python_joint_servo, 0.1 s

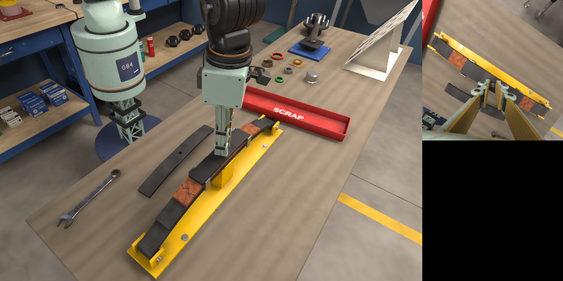R joints 18 47 78 0 54 136, 904 -278 156, 0 0 -100, 44 -90 0, 18. Torso joints 147. Camera 1173 -673 645, -43 56 -71, 78 62 2
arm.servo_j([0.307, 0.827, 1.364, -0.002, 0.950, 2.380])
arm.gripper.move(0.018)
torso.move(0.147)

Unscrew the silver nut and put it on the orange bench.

arm.servo_j([0.307, 0.827, 1.364, -0.002, 0.951, 2.379])
arm.gripper.move(0.000)
